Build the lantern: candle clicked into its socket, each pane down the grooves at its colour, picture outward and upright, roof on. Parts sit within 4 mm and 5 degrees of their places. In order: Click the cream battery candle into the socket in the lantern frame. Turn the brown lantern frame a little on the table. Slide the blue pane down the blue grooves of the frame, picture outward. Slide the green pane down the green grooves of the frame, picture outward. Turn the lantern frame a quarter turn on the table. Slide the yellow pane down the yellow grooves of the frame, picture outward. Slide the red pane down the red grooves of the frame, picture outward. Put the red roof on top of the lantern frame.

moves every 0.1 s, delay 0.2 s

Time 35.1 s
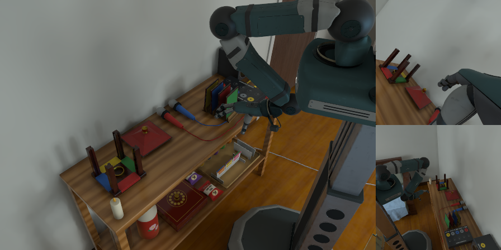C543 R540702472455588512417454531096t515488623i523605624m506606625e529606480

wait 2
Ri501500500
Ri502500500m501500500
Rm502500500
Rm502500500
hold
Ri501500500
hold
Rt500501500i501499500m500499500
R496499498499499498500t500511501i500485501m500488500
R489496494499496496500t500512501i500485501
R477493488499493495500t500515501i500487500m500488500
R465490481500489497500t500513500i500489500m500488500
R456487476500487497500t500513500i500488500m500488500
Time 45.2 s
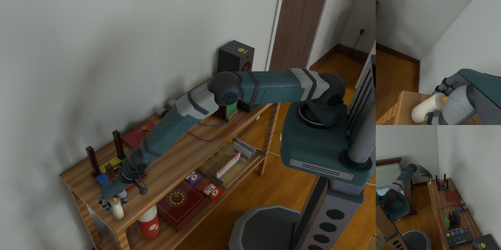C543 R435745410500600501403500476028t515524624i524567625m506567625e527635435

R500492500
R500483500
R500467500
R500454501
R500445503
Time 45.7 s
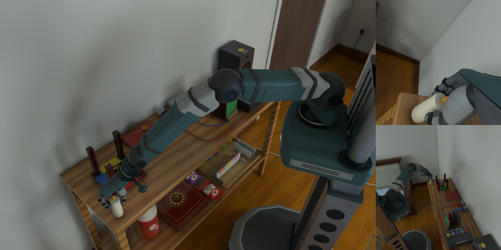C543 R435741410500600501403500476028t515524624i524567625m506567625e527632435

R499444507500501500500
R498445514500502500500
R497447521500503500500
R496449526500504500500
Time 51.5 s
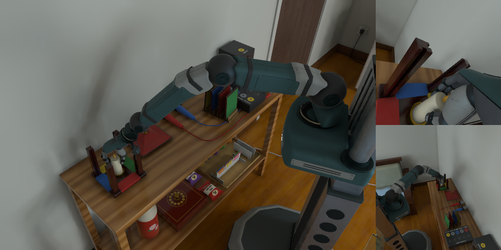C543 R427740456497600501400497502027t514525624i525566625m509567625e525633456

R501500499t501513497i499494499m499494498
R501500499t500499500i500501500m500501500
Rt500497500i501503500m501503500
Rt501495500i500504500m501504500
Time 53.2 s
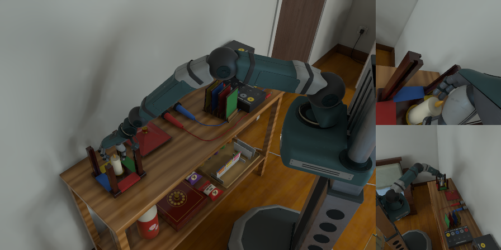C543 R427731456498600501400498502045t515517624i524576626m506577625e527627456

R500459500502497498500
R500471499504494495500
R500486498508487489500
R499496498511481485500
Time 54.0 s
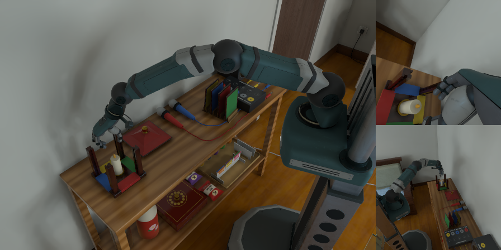C543 R428711456516597520406521474045t515517624i524576626m506577625e529620455

R501501499502494496500
hold
hold
hold
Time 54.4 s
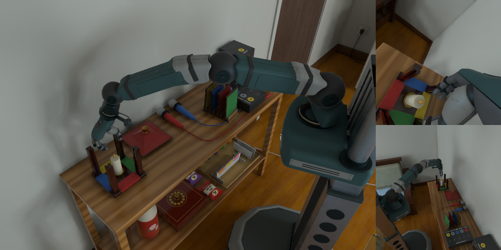C543 R428712456522593529413533462045t515517624i524576626m506577625e526630454

Rt500499501i500503500
Rt500487501i500517498m500509499
Rt499468497i499536492m499522498
Rt500456487i498542487m499540490
Rt499460483i497536484m498544484
Rt499476485i498522487
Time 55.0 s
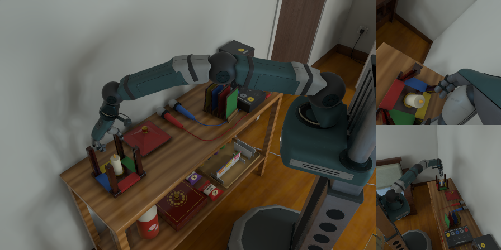C543 R428712456522593529413532462070t515504625i524593624m506585625e526630454

Rt501490491m499516490
Rt501496495
Ri500501499
R500504500
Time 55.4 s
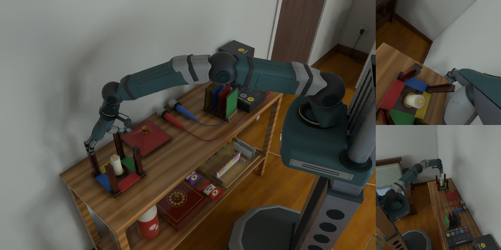C543 R428712456522593529413532462096t514465608i521629608m504628610e526630454

R500511500
R500523501
R500537501
R500546500
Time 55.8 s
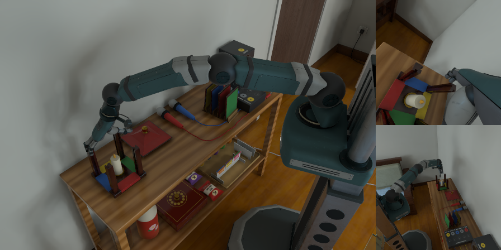C543 R429713456522593529413532462096t515464606i521630607m504630608e526631454

R500548500
R499538500499504500500
R500524500496510500500
R499510500494516501500
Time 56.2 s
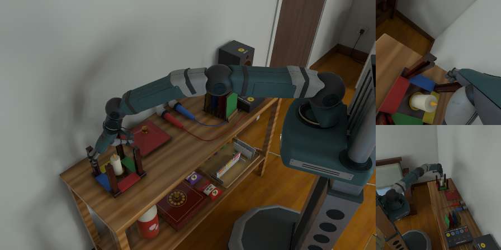C543 R428730456523593529413533462096t515464606i521630607m504630608e524643454

R499503500493519501500
R499500501493520501500
R499500502493522500500t505500500m497501500
R499499504492523500500t508499500m496501500
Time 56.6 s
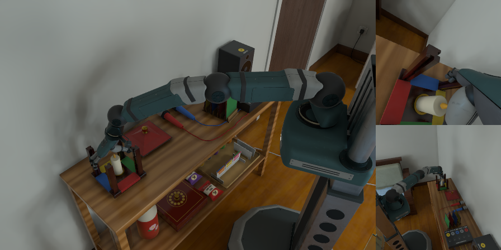C543 R428737455527595518408531477096t511464606i521630607m507630608e524648455

R498499505492523501500t509499500m495501500
R499500505493521501500t510499500m495501500
R499500505494518501500t510499500m494501500
R500500504496512500500t511499499
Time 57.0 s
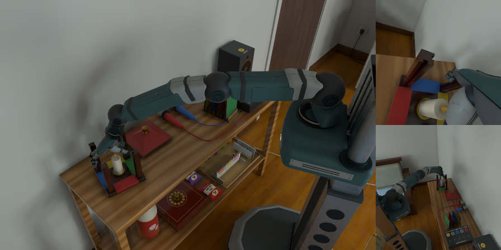C543 R428737454530596500404530501096t510464606i521630607m507630608e524648455

R500500504498507500500
R500500503500502500500t510499499m496500500
R500499503501497500500
R501494503502493500500t507498499
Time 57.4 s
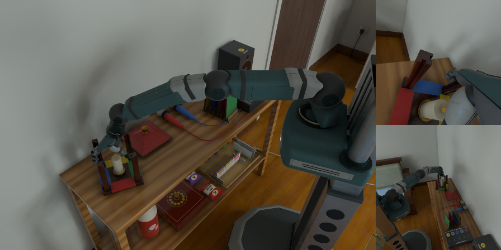C543 R428737454528595490406529514096t514464606i521630607m504631608e524647456

R501487502504490500500
R501476501503491500500t501498499m503500500
R501466501t495500500
R500459501t493501500
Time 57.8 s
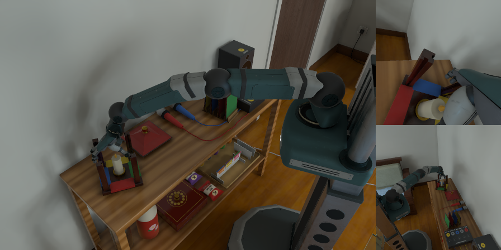C543 R428734455529596496404529506096t522463606i521630607m500631608e524645456

R500458501500500499500
R500465500
R500475500
R500486500
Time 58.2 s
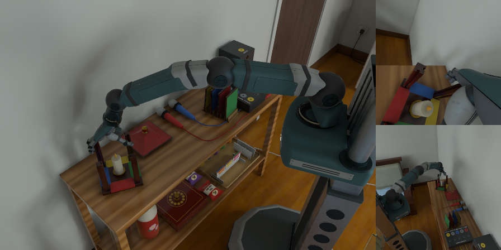C543 R428719455529596499404529503096t516463606i521630607m504631608e525634456

hold
hold
hold
Rt500501501i500499501m501499500
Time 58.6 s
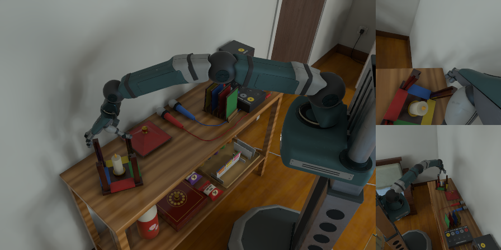C543 R428712455529596499404529503096t516464606i521630607m504631608e526630456

Rt500505506i501494507m501496503
Rt502512511i502486513m502489509
Rt502518514i502479515m502484513
Rt501518512i502484510m502481513
Rt501514507i501487506m501485509
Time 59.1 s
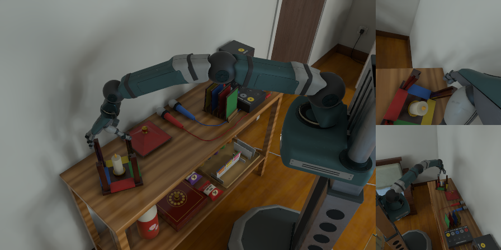C543 R428712455529596499404529503096t516471613i523622616m505624614e526630456

Rt498508503
Rt498503501
hold
hold
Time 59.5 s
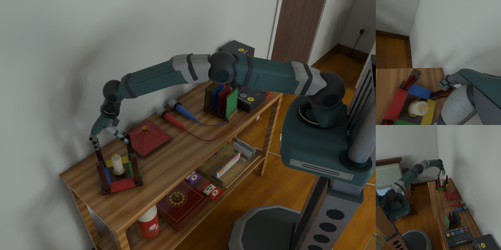C543 R428712455529596499404529503096t516487623i524606624m506607625e526630456

hold
R501492501t500502501i500497501m500497500
R503484503t500511501i500484501m500488500
R511478510500501502500t500512501
R521480519501501502500t500512501i500488500m500488500
R531487530501502503500t500509501i500489500m500488500
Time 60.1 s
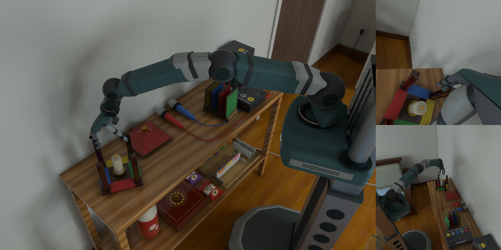C543 R428709455529596499404529503096t515490624i524601625m506603625e526628456

R538498537502503503500i500488500m500488500
R542504541502503504500t500502498i500488500m500488500
R542505541502503504500t500506499i500488500m500488500
R542505541503504503500t500508499i500488500m500488500
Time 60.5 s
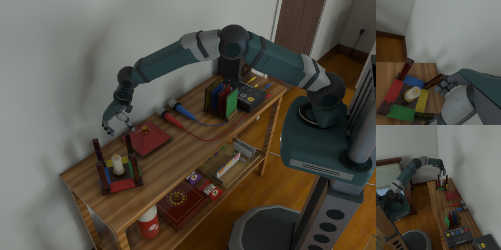C543 R439704466525597500403525506066t515504625i524583626m506587625e534609461

R542506542503505503500t500510500i500488500m500488500
R542506542503505503500t500511500i500494500m500488500
R542506541503505503500t500512500i500495500m500494500
R542505541503505503500t500511500i500497500m500494500
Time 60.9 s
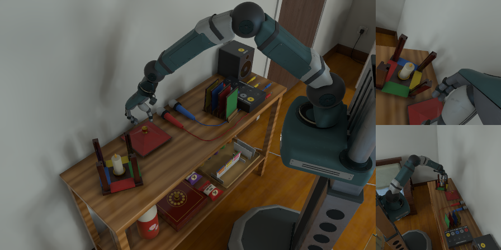C543 R456706483519598502403519513044t515511624i524568626m506572626e544596467

R542505542503506503500t500512500
R542505543504506502500t500504499i500497499m500497499
R542505543504507502500t501518495i498490497m500490496
R542505542504507502500t500505499i500498499m500498499
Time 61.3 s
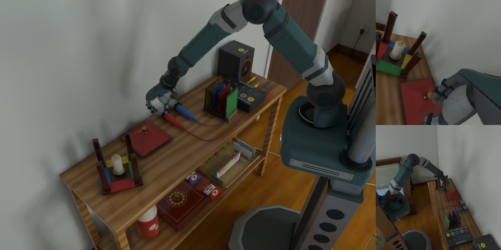C543 R472709500514599505403513521024t515524625i524563626m506564626e552590474

R543505542504508502500t501518495i499493498m499492497
R543506542504508502500t499495502i501506501m500505502
R542506542505508502500
R542506543505508502500t499491503i501506502
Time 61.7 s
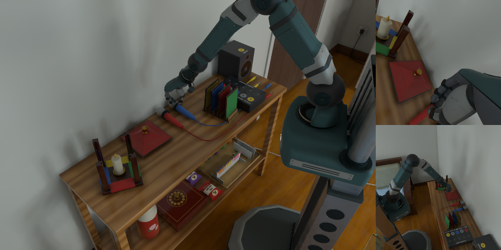C543 R489711517511599509405508531007t516536622i523558624m506558623e559586481

R543505543505508501500
R543505542505509501500
R543505542505509501500
R543506542505509501500
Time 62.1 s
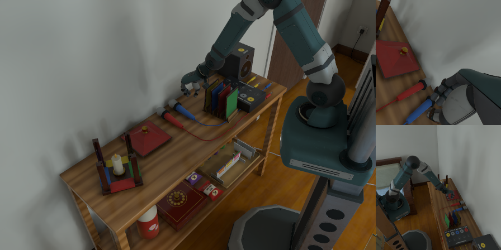C543 R505713534510599514409503542016t515531624i524563625m506562625e565585488

R542506542505509500500
R541505540505508500500
R539504538505508500500
R530503529504506500500
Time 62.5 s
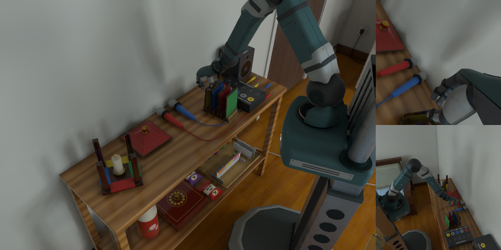C543 R522715551510598519416498554017t515531624i524563626m506562625e571586496

R520503519503504500500
R510501509
R505500504
hold
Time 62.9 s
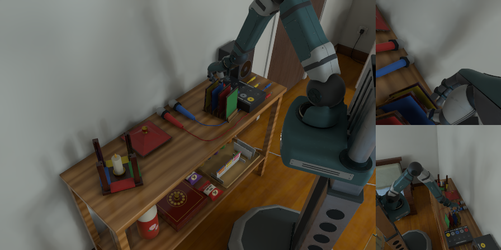C543 R533717563512596523421495561017t515531624i524563626m506562625e575588502

hold
R500506499
R501511497501499500500
R501514497
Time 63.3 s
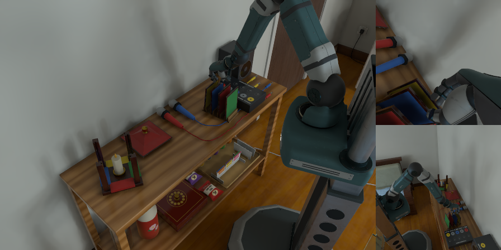C543 R535717564512596524421495561017t515531624i524563626m506562625e576588503

R501514498
R502510499
R503506498
R503503498
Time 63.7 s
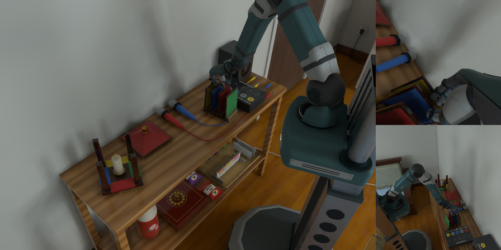C543 R535722563512596525421494561017t515531624i524563626m506562625e574591505

R503504498
R502507499
R500511500
R498513501
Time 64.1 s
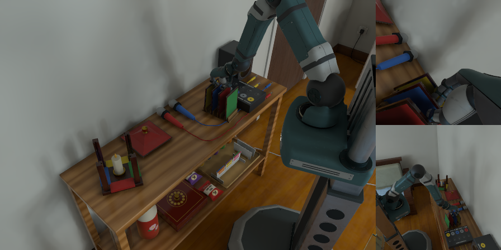C543 R536724562512596525421494561017t515531624i524563626m506562625e574593506

R497512502
R498507501
hold
hold
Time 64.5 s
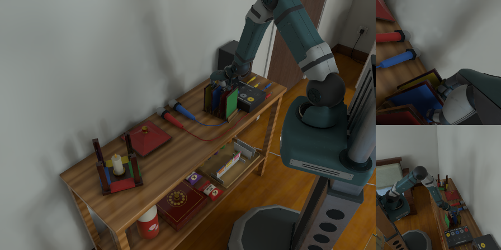C543 R536729563512596525421494561017t515531624i524563626m506562625e572596509

hold
Rt500505500i500494500m500495500
hold
Ri500494500m500495500
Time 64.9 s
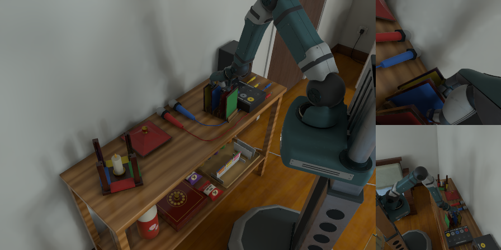C543 R535729563512596525421494561017t515531624i524563626m506562625e572597509

Rt500504500i500494500m500495500
Rt500504500i500494500m500495500
Rt500504500i500494499m500495500
Rt500501500i499498499m500499500
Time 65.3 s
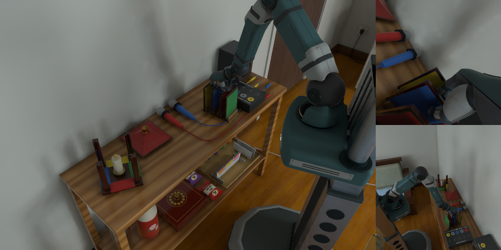C543 R535729563512596525421494561004t515536624i524555626m506556625e572597509

Rt501507497i498496498m500498498
Rt501513495i498495498m499496497
Rt502515494i498493497m499494496
hold
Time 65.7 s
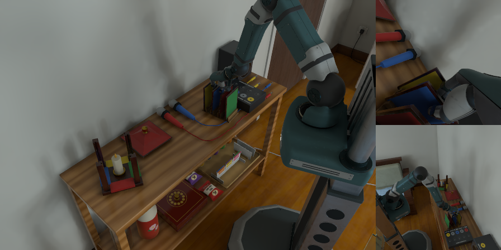C543 R535729563512596525421494561002t515537624i524553626m507554625e572597509

R500498500i498492497m500494497
R500492501t502513496
R500482501
R500471500
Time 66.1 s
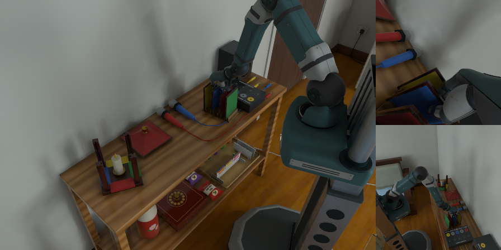C543 R535729563512596525421494561000t515538624i524553625m506554625e572597509

R500461499
R498452497
R493446494499498500500
R485448486499496500500
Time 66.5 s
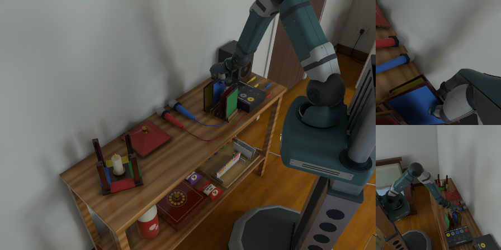C543 R535713563512596525421494561000t515538624i524553626m507554625e577586500

R477452479500493500500
R470460473500491500500
R465468470500490500500
R461480466499489500500
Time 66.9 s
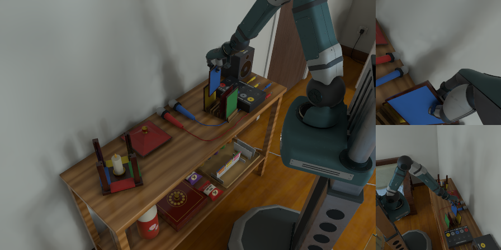C543 R528695556510596526417494555000t515538624i524553626m507554625e582577489

R457490462499488500500
R455496460499488500500
R454498460500487501500
R455499460500488501500
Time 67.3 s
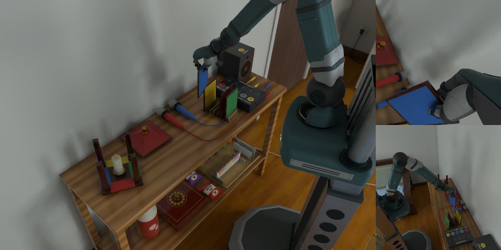C543 R513688542506596527409495541000t515538624i524553626m507554625e582573480

R455499460500488500500
R454499459499488500500
R454499459499488500500
R455499459499489501500
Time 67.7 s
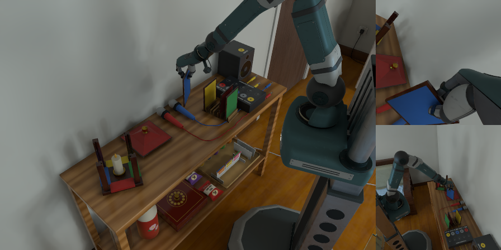C543 R495687526502596527403495524000t515538624i524553626m507554625e576574476

R455499459500489501500
R455499459500489501500
R455499459500490500500
R456499459499491500500
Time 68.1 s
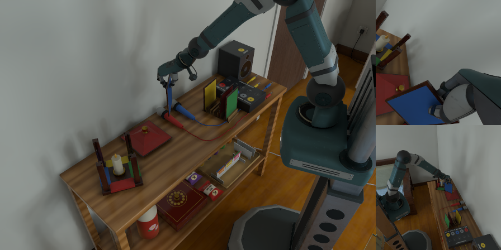C543 R477686510497596527401495509000t515538624i524553626m507554625e569577472

R456498460499491501500
R456498460500491501500
R456498459500491501500
R456499459500492501500
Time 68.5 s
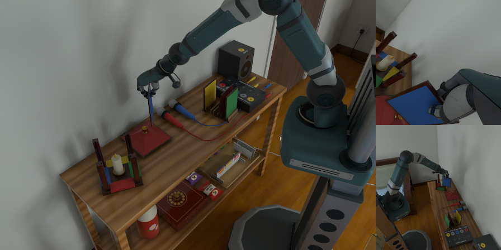C543 R459686494494596526400495495000t515538624i524553626m507554625e560581468

R456499459499492500500
R456499460499493500500t501513495i499493498
R456499460500493501500
R457500460500493501500
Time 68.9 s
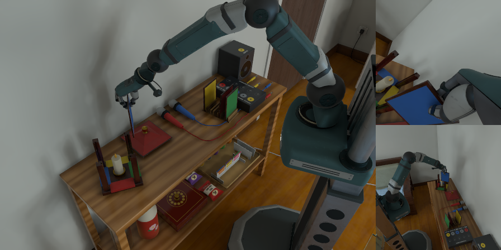C543 R441685478491597524401495484000t515538624i524553626m507554625e550589463

R457500461500493501500
R458500462500494501500
R461500465500495501500
R472499474499496500500
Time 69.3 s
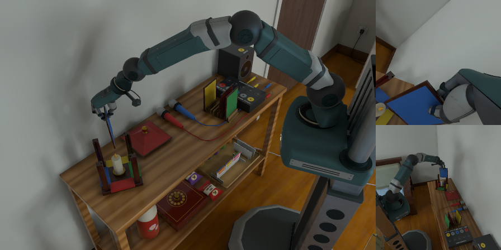C543 R424685462489597523404495474000t515538624i524553626m507554625e540600458

R482499483
R492499491500499501500
hold
R500500500
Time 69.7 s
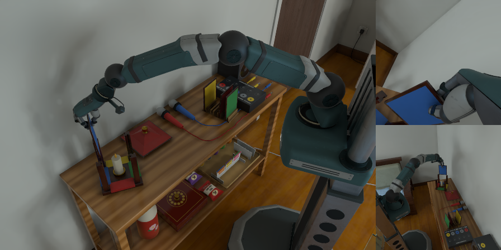C543 R413685452488597522405495470000t515538624i524553626m507554625e532612453

hold
hold
R500503499498502502500
R501505498497503503500
R501504498
